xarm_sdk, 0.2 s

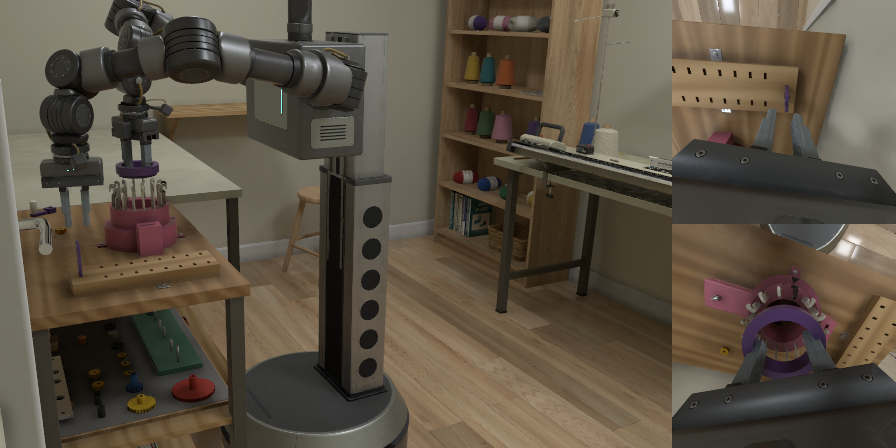R 475 1 182, 0 0 -100, -47 88 0, 52. L 648 245 141, 0 0 -100, 98 -19 0, 22. Base. Camera 807 1631 531, -45 -85 -29, -88 47 2
right.set_servo_cartesian([474.6, 1.2, 182.1, -179.8, 0.1, -151.7])
right.set_gripper_position(401)
left.set_servo_cartesian([647.5, 245.1, 140.7, -180.0, 0.2, 79.3])
left.set_gripper_position(170)
base.move(0.0, 0.0, 0.0)

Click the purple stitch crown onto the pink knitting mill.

right.set_servo_cartesian([474.7, 0.9, 181.8, -179.8, 0.0, -151.7])
right.set_gripper_position(421)
left.set_servo_cartesian([652.7, 250.1, 115.4, -180.0, 0.2, 88.2])
base.move(0.2, 0.0, 0.0)
